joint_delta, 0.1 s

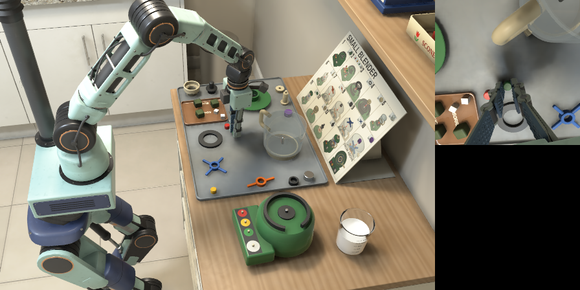R joints 1 34 26 104 -19 47 23, 488 160 35, -1 0 -100, 20 -98 0, 16. Torso joints 336. Base. Camera 246 -964 1080, 12 71 -70, 99 -16 0

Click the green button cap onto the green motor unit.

R536470508514515513465484 B500500500
